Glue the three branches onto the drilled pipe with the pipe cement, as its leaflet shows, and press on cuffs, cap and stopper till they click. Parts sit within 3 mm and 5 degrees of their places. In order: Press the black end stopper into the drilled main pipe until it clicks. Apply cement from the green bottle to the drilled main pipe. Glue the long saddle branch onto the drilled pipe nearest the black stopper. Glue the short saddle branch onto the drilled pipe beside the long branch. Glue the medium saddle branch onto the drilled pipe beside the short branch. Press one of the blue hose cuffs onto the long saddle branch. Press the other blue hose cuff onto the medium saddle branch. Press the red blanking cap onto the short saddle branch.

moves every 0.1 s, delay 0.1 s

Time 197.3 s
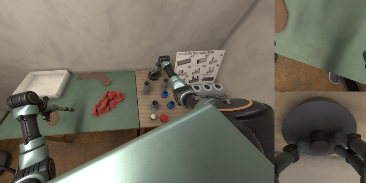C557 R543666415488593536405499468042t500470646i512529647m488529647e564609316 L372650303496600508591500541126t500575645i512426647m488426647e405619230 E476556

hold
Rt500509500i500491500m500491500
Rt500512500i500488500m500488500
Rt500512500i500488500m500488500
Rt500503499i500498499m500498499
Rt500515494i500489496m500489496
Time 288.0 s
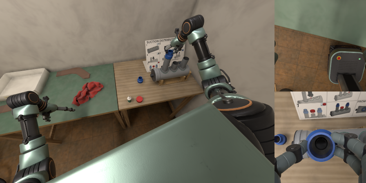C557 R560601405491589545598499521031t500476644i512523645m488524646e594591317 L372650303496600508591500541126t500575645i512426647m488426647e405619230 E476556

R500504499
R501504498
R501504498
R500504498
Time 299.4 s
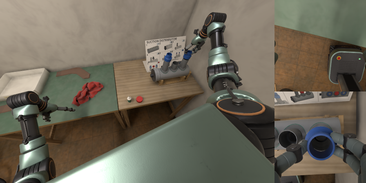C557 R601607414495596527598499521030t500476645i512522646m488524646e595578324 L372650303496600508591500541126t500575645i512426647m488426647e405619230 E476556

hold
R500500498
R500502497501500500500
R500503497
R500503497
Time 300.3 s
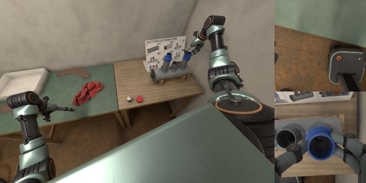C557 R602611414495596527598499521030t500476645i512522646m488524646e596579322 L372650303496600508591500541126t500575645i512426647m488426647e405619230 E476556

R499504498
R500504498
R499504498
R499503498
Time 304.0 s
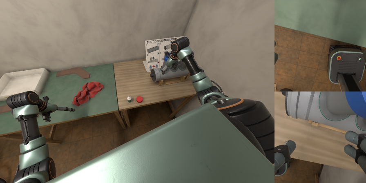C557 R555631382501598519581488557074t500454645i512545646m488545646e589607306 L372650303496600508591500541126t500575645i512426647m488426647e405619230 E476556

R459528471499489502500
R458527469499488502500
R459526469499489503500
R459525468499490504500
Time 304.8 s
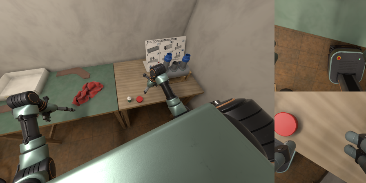C557 R519655355487598514560496580074t500454645i512545646m488545646e559629280 L372650303496600508591500541126t500575645i512426647m488426647e405619230 E476556

R475514477499495503500
R482509483
R488506488499498501500
R494503494
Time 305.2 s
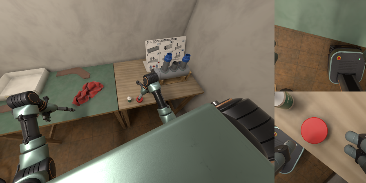C557 R509661347483598512555499583074t500454645i512545646m488545646e549631271 L372650303496600508591500541126t500575645i512426647m488426647e405619231 E476556

hold
hold
hold
hold
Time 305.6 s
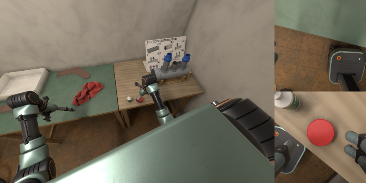C557 R508661346483598511554500584074t500454645i512545646m488545646e549631271 L372650303496600508591500541126t500575645i512426647m488426647e405619230 E476556

hold
hold
R502500500
hold
hold
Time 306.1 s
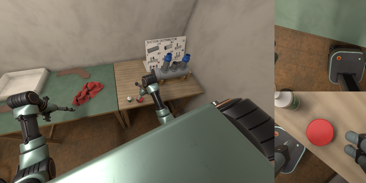C557 R508661346483598511555500584074t500454645i512545646m488545646e549631271 L372650303496600508591500541126t500575645i512426647m488426647e405619231 E476556

hold
R500507500t500503500i500497500m500498500
R498514501t500510500i500493500m500493500
R498517501501500501500t500504500i500497500m500497500
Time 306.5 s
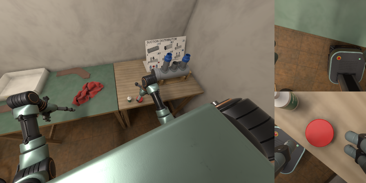C557 R507665346483598511554500584068t500457645i512542646m488543646e549631270 L372650303496600508591500541126t500575645i512426647m488426647e405619231 E476556

R498517501t500499500i500501500m500500501
R498516501m500502500
R498514501
R498512501
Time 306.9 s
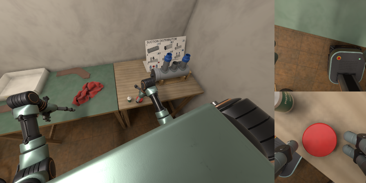C557 R506672347482598512554500584069t500457645i512543646m488542647e549631269 L372650303496600508591500541126t500575645i512426647m488426647e405619231 E476556

R499510501
R500505500
hold
hold
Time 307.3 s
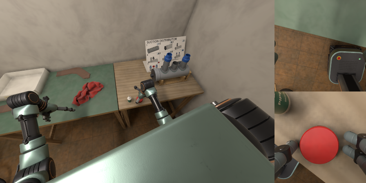C557 R506675348482598512555500584069t500457645i512543646m488543646e548631269 L372650303496600508591500541126t500575645i512426647m488426647e405619231 E476556

hold
Rt500509500i500491500m500491500
Rt500512500i500488500m500488500
Rt500512500i500488500m500488500
Rt500503499i500498500m500497500
Rt500514497i500490499m500490499
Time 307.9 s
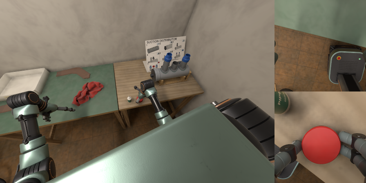C557 R506675348482598512555499584051t500466646i512534647m488535646e548631269 L372650303496600508591500541126t500575645i512426647m488426647e405619231 E476556

Rt500526491i500480495m500481496
Rt500531489i500475493m500475494
Rt500529489i500475493
Rt500530489i500472492m500473493
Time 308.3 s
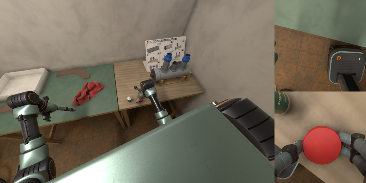C557 R506675348482598512555499584048t500469644i512534646m488535646e548631269 L372650303496600508591500541126t500575645i512426647m488426647e405619231 E476556

hold
hold
R500489499
R502478500
R513469508500498500500
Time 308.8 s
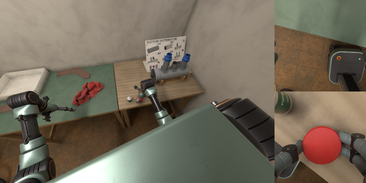C557 R506670348482598512554500584048t500469645i512533646m488534646e548631270 L372650303496600508591500541126t500575645i512426647m488426647e405619231 E476556

R526467516500495500500
R537468522499493499500
R546469525497491499500
R550469526496492499500
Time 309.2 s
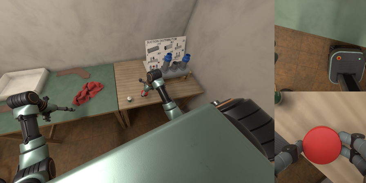C557 R521656357482598509546500589048t500469645i512533646m488534646e567626286 L372650303496600508591500541126t500575645i512426647m488426647e405619231 E476556

R549470524495494499500
R548469523494496500500
R548468521493499501500
R550467521493502501500
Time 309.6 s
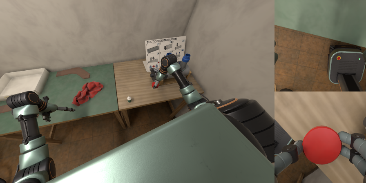C557 R542643367482598499540508591048t500469644i512533646m488534646e589610301 L372650303496600508591500541126t500575645i512426647m488426647e405619230 E476556

R549468520494504501500
R548467521496505502500
R547467523498505502500
R542469529501503503500
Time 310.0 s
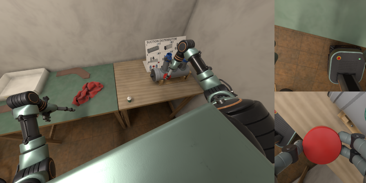C557 R564629377479598493546516587048t500469645i512533646m488534646e601594309 L372650303496600508591500541126t500575645i512426647m488426647e405619230 E476556

R538472535504500504500
R532480542508496503500
R525489547511493501500
R516498543511491498500
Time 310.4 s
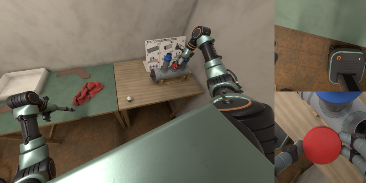C557 R578620396474597502541509591048t500469644i512533646m488534646e596586319 L372650303496600508591500541126t500575645i512426647m488426647e405619230 E476556

R509504535509491495500
R505507525507493494500
R502506514504495495500
R500503506503497497500
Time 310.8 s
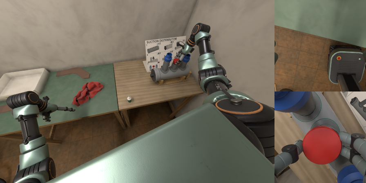C557 R582622408479597508531499595048t500469644i512533646m488534646e588583325 L372650303496600508591500541126t500575645i512426647m488426647e405619230 E476556

hold
hold
R500499499500500499500
hold
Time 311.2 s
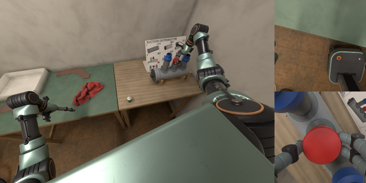C557 R582623409480598509530497595048t500469645i512533646m488534646e587584326 L372650303496600508591500541126t500575645i512426647m488426647e405619230 E476556

hold
hold
hold
R499498497
hold
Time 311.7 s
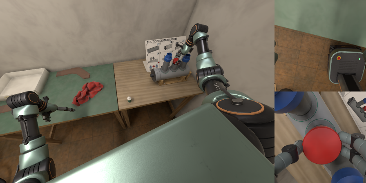C557 R582623409480598509530497595048t500469644i512533646m488534646e587584326 L372650303496600508591500541126t500575645i512426647m488426647e405619230 E476556

hold
hold
R500500498
R500502499
R500503499501500500500
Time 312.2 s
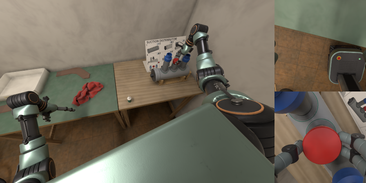C557 R582623409480598509530497595048t500469645i512533646m488534646e587584326 L372650303496600508591500541126t500575645i512426647m488426647e405619230 E476556

R499504499
R500504498
R500505498
R500505498
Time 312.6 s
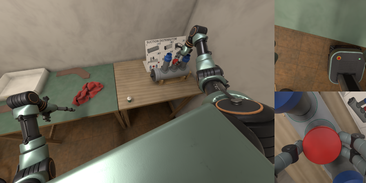C557 R581626409480598510530497595048t500469645i512533646m488534646e587585325 L372650303496600508591500541126t500575645i512426647m488426647e405619230 E476556

R500504498
R500504498
R499504499
R499504499
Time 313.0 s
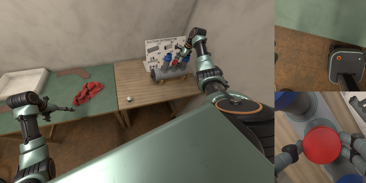C557 R582628409480598510530497595048t500469644i512533646m488534646e587586325 L372650303496600508591500541126t500575645i512426647m488426647e405619230 E476556

R500503498
R500504498
R500505498
R500508498
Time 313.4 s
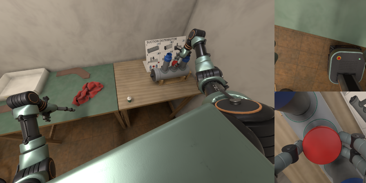C557 R582629409480598510530496595048t500469644i512533646m488534646e587586325 L372650303496600508591500541126t500575645i512426647m488426647e405619230 E476556

R500510499
R500512499
R500514499
R500515499t500531489i500474493
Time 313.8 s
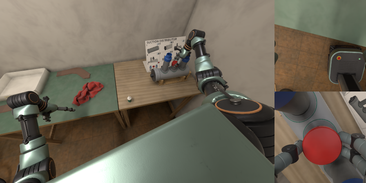C557 R582630410481597511530495595048t500469644i512533646m488534646e587586326 L372650304496600508591500541126t500575645i512426647m488426647e405619232 E476556

hold
hold
R500507499t500516496i500486498m500486498
R500501499t500500499i500499500m500499500
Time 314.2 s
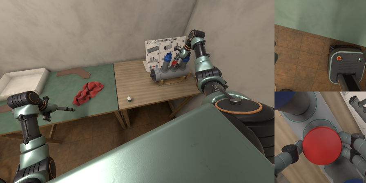C557 R582630410481598511530496595048t500469644i512534646m488535646e587586326 L372650304496600508591500541126t500575645i512426647m488426647e405619232 E476556

R500500499t500498500i500501500m500501500
R500500498t500498500i500503500m500502500
Rt500498500i500504500m500504500
R500497497t500492500i500507500m500508500
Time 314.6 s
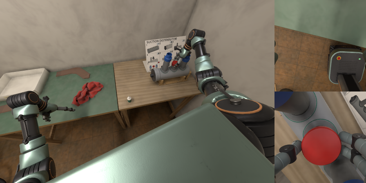C557 R581630409480598510530497595054t500465644i512536646m488537646e586586325 L372650303496600508591500541126t500575645i512426647m488426647e405619230 E476556

R502490497501501500500t500491501
R504481496502501500500t500494501m500503500
R505471495502499500500
R505464495502496500500
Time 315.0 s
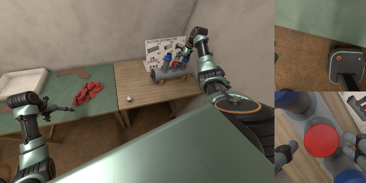C557 R583623408481597512530495595068t500457645i512542646m488543646e590585324 L372650303496600508591500541126t500575645i512426647m488426647e405619230 E476556

R503457497506489497500
R502456498509483494500
R511456496510490491500
R520461492508500491500
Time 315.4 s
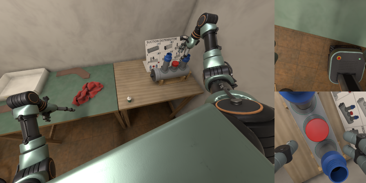C557 R586604407487597520513481597068t500457645i512542646m488543646e595580323 L372650303496600508591500541126t500575645i512426647m488426647e405619230 E476556

R521467491506504492500
R519472491504505492500
R513480492502505493500
R507487494501503495500
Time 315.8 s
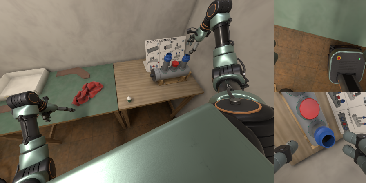C557 R594592405500596527517473595068t500457645i512542646m488543646e600577321 L372650303496600508591500541126t500575645i512426647m488426647e404619230 E476556

R503493495501502497500
R501497497
R500499498500500500500
hold
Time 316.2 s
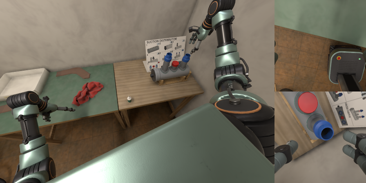C557 R595590404503596528518472594068t500457645i512542646m488543646e601576320 L372650303496600508591500541126t500575645i512426647m488426647e405619230 E476556

hold
hold
hold
R500498498
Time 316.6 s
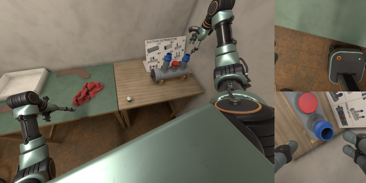C557 R595590404503596528518472594068t500457645i512542646m488543646e601576320 L372650303496600508591500541126t500575645i512426647m488426647e405619230 E476556

hold
hold
hold
